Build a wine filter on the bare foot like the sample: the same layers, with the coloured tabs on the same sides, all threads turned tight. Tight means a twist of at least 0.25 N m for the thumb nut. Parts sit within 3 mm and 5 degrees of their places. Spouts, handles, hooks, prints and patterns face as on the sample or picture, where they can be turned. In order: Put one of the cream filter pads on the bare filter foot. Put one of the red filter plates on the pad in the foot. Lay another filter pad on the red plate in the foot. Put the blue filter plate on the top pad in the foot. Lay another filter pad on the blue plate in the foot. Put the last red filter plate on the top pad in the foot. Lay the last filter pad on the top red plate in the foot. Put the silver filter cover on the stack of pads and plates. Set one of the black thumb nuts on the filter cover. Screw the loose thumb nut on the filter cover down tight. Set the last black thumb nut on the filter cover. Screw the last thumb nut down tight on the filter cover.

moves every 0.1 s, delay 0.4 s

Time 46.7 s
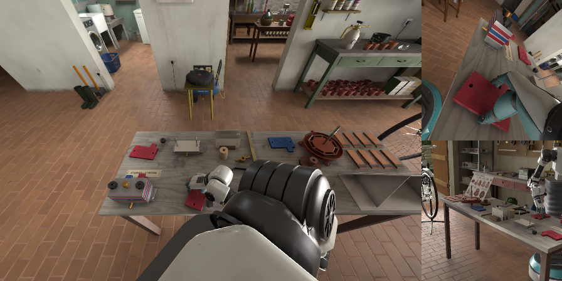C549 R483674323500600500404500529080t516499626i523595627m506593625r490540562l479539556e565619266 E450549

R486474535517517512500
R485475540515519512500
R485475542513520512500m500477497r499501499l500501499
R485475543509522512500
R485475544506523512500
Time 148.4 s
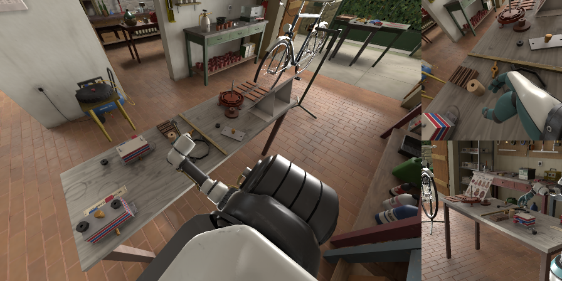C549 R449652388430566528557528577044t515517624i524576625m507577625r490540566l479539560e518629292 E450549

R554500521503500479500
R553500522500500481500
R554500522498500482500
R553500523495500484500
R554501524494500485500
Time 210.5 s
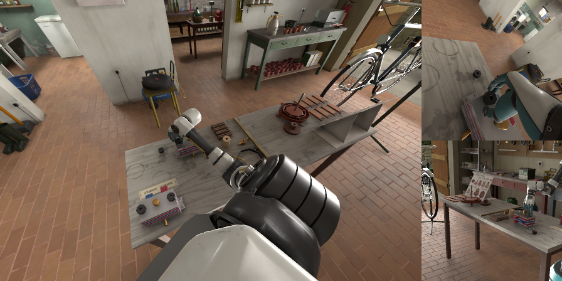C549 R452649385501600501409501540039t515520624i524573625m506574625r490540566l479539560e524617317 E450549

R500497498500454501500
R500497498500461501500t500504500i500496500m500496500
R500497498500466500500t500504500i500496500m500496500
R500497498500476500500t500499500i499500500m500496500
Rt500505499i499498499m500498499r500500499
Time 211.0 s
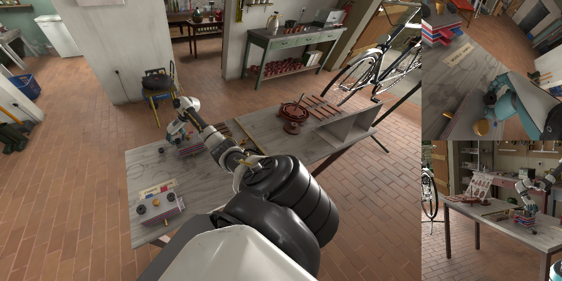C549 R452649385501600500413501451037t515521624i524572625m506573625r490540566l479539560e510604331 E450549

R501497498500497499500t500514497i499494499m500496498r500500497l500500497
R501497498t500515496m500496498
Rt501513497i500494499r500500497
Rt501514497i499492498m500493498r500500497l501501498
Rr500500497l501501498
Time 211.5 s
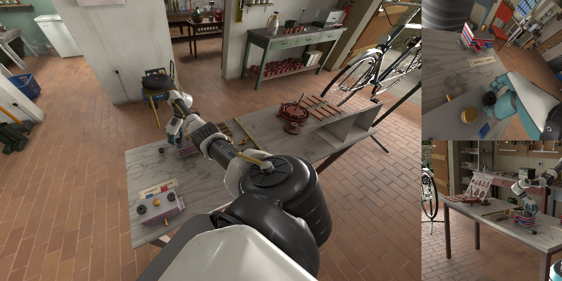C549 R452649385500600500444500417030t516523625i524569625m506568625r490540566l479539560e494590336 E450549

Rt501515496r500500497l501501498
Rr500500497l500500498
R500497497t501516496i499492498l500500498
Rm500493498r500501498l500500498
Rt501517496r500501498l500501498
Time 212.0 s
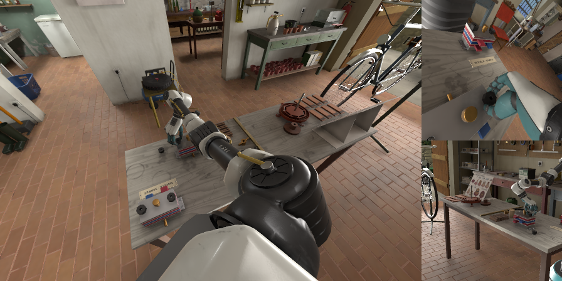C549 R452649385501600500445500417027t515526624i524568625m506568625r490540561l479540555e493590336 E450549

Rt501518495i499491498m500492498
Rr500501499l500501499
R501497498501506500500t502527491i499487497m499489496r500502499
R501497498501518500500t504535485i498483494m499484493
R501497498501530500500t504536485i498483494
R501497498500536501500t505536485i497481494m499483493
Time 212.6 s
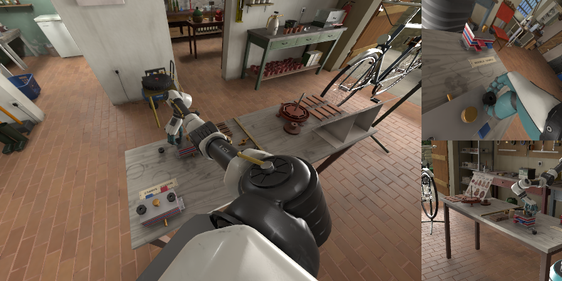C549 R452649385501600500445500417027t515526624i523568625m506567625r490541557l478541552e493590336 E450549

R500497498500543501500
R500497498500550501500
R500497497500555500500
R500497498500557500500
R499497498500558500500
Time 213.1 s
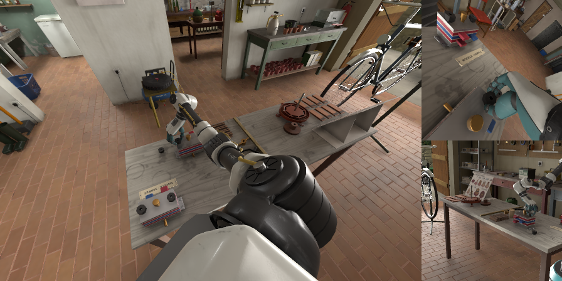C549 R452649385500600500418500443025t514527624i524568625m505567625r490542556l478542551e505600332 E450549

R499497498501560500500
R499497498501560500500
R499497498501561500500
R499497499501561500500
R500497499500562499500
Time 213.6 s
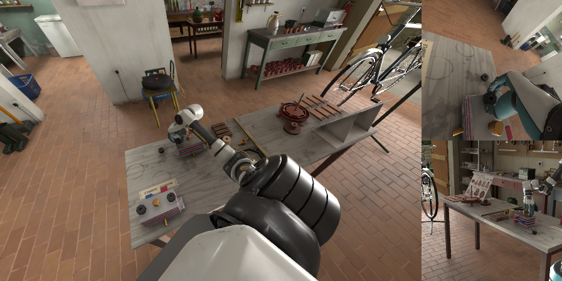C549 R452649385501600499402501520025t514527624i523568625m505567625r490542556l478542551e524614321 E450549

R500497499500564499500
R500497499500564498500
R500497499500564498500
R500497499500563498500
R500497499500564499500
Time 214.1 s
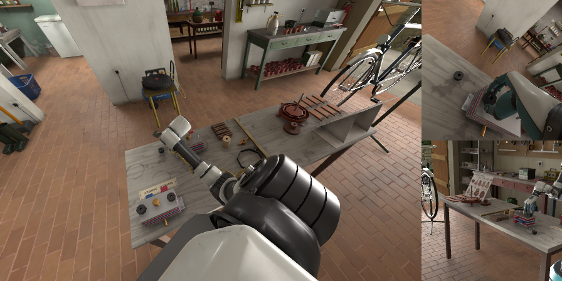C549 R452649385499600499470500596025t514527624i523568626m505567625r490542556l478542551e512624304 E450549

R500497499500564499500
R500497499500561500500t503523493i499488497m501490496
R500497498500556499500t501504499i500498499m500498499
R500497499500551500500t500498500i500502500m500501500
R501497498500536500500t500497500i499504500m499503500
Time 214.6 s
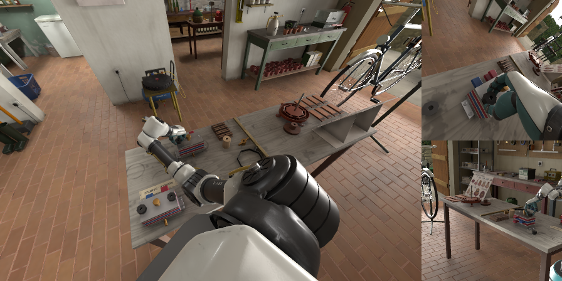C549 R453649386499600500567500574025t514527624i523568625m505566625r490542556l478542551e488616304 E450549

R501497498500516500500t501493500i499507500m500507500r500499501l500499501
R501498498500490500500t502494500i500505500m500507500r500497503l500500503
R500498498500469500500t501496500i501502500m501503500r500498506l501498505
R500499497500454500500t501500500l500499503
R500498498500445500500t500501500i500499500r500499503l501498503
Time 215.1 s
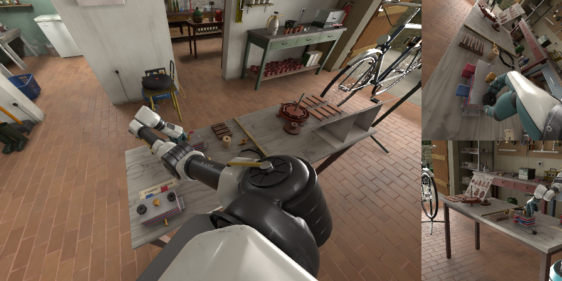C549 R453649385500600500600500505032t513523624i523571626m505570625r490542556l478542551e473596317 E450549

R500498499500439500500r500500502l501499503
R501499499500437500500r500500502
R501499499500437500500m501501500r500500502l500500502
R501498499500437500500
R500498499501436500500r500501501l500500501
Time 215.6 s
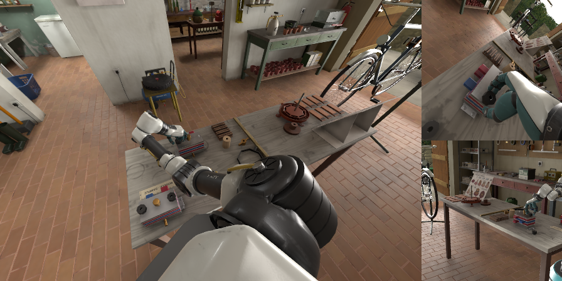C549 R452648385500600500585500553039t515519624i524574626m505572625r490540562l478540556e481609309 E450549

R500498499501437500500r500501501
R500498499500437501500
R500498499499438501500
R500499499499438501500
R499499498499440500500
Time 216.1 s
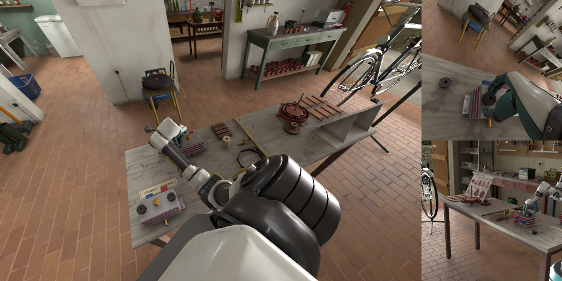C549 R452648385501600500490500599040t515519624i524574626m507574625r491540565l479539559e501623301 E450549

R499498499499440500500
R499497499499441501500
R500498499499442501500
R500498499499442501500
R500498500499442500500t500502500i500497500m500498500
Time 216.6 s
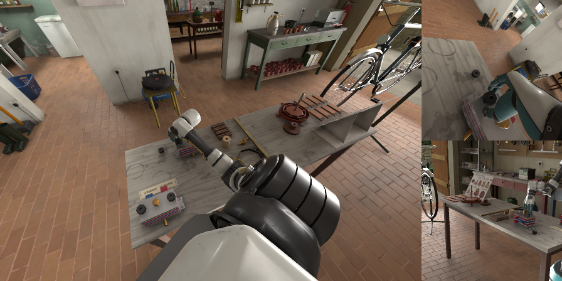C549 R452649385501600500411501546040t515519624i524574626m507574625r491540566l479539559e522619314 E450549

R500497499499448500500t500505500i500495500m500495500
R499497498499455500500t500505500i500495500
R500497498500462500500t500505500i500494500m500495500
R500497498500468500500t500499500i500494500m500495500
R500497498500479500500t499501500i500499500m499500500
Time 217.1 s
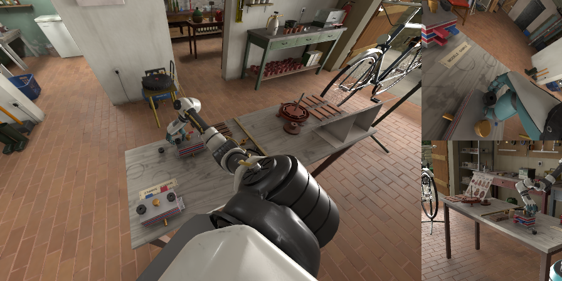C549 R452649385501600501410501455037t515520624i524572626m507572625r491540566l479539559e514607329 E450549

R501497498t500516496i499493498m499494498r499500499l500500499
Rt502530490i498487495m499489495r500500497l500500497
Rt503537485i498482494m500484493r500500497l501500497
Rr500500497
R500497498501508500500t503535486i497481494m500483493r500500497l501501498
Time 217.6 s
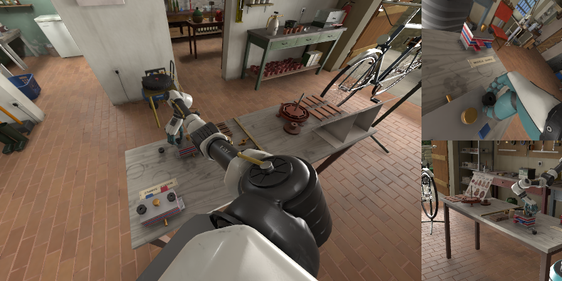C549 R452649385500600500444500417030t516522625i524567626m506568625r491540566l479539559e494591336 E450549

R500497498501520500500l500500498
R500497498501530500500r500500497l500500498
R501497498500536500500l500500498
R500498498500543500500r500501497l500501498
R500498498500551500500
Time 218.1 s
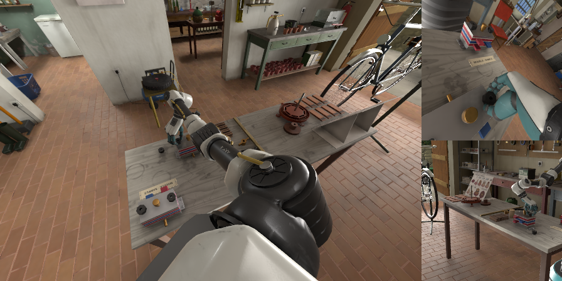C549 R453649385500600500440500420026t516525624i524567625m507567625r490540561l479540555e495591335 E450549

R500497498500556500500
R500497498500557501500t504536486r499501499l500501499
R500498498501558501500
R500498498501560500500
R500497498500561500500t505536486r500501499l500501499
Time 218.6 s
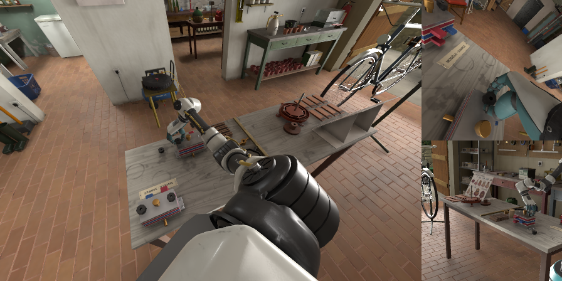C549 R452649385501600500403501475026t515525624i524566626m507567625r491541557l479540553e515607329 E450549

R500497499500561500500
R500498499500561499500
R500498499500562499500
R500498499500563498500
R500498499500564498500
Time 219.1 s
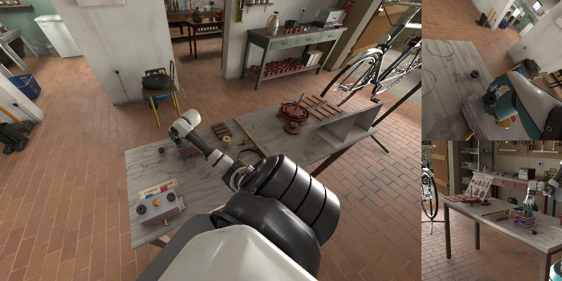C549 R452649385499600499423500564026t515526624i524566626m507567625r490542556l478542551e523619314 E450549

R500498498500563498500
R500498498500563499500
R500497498500564499500
R500497498500564499500
R500497498500561499500t502521494i499489497m499490496
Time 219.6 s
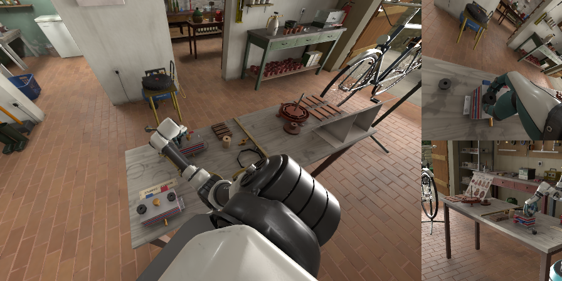C549 R453649386499600499513501599026t516525624i524567626m507567625r490542556l478542551e501623301 E450549

R500497498500555500500t500502500i500499500m500499500
R500497499500550500500t500498500i500502500m500502500
R501497498500534500500t500497500i499504500m500504500
R501497498500516500500t501493499i499507499m500507499r500499502l500499501
R501499497500490500500t500495500m500506500r500499504l501498503
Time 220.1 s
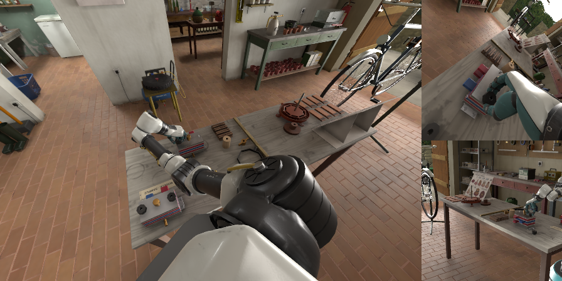C549 R453649385500600500591500541027t516525624i524567626m506567625r490542556l478542551e480608309 E450549

R500499498500469500500t500498500i500503500m500502500l501498506
R500500498500453500500r500499506l500500504
R501498499500445500500t500501500i500499500l500500502
R501498499501440500500r500499505l500500502
R501499499501437500500r500500502
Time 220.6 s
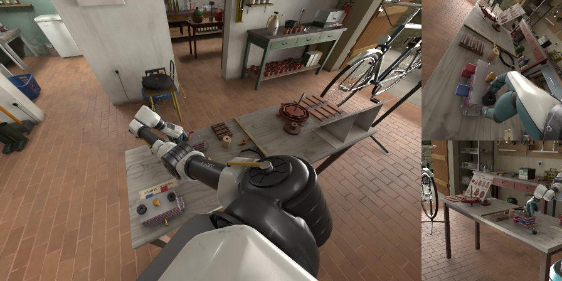C549 R453648385500600500600500508041t516518624i523574625m507575625r490541558l478541552e474596317 E450549

R501499499500436500500t499501500r500500502l500500502
R501498499500436500500
R500498499500437500500
R500498499500437501500l501499501
R499498499500437501500
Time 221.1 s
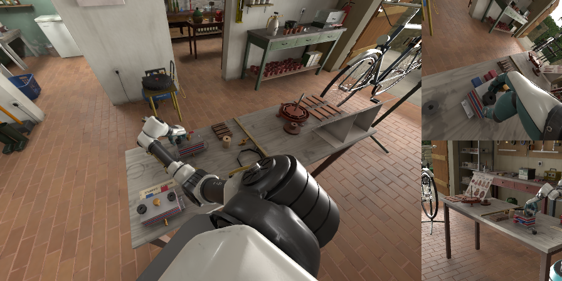C549 R452649385500600500549500587040t516519624i523574625m506574625r490540565l478540558e488616304 E450549

R500498499500437501500
R500499498500438500500
R500499498499440500500
R499498499499440501500
R499497500499441501500
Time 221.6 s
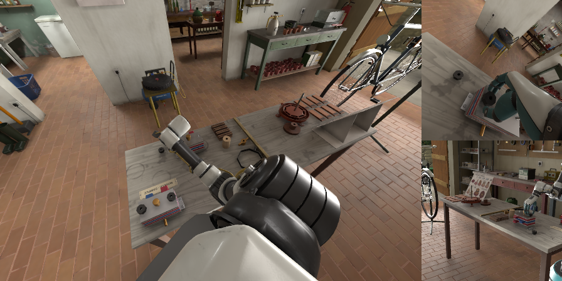C549 R452649386501600500451500587039t515520624i523574625m507574625r490540566l479539560e511623305 E450549

R500498500499442501500
R500497499499442500500
R500498499499443500500t500502500i500498500m500498500
R499497499499448500500t500505500i500496500m500496500
R500497499499456500500i500496500m500495500
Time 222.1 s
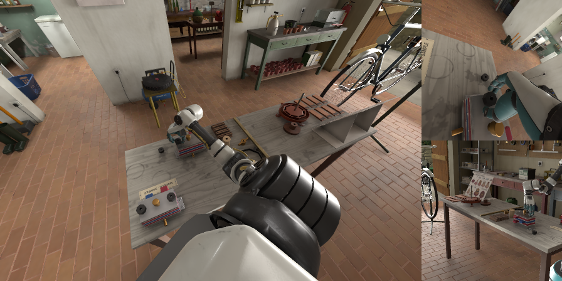C549 R452649385501600501402501518039t515520624i523574625m507574625r490540566l479539560e523615321 E450549

R500497498500462500500t500504500i500496500m500496500
R501497498500467500500t500499500i500496500m500495500
R500497497500478500500t499500500i501500500m500499500
Rt500516496i499494498m500494498r500500498l500500499
R501498498t502530490i498487496m499489495r500500497l500500497
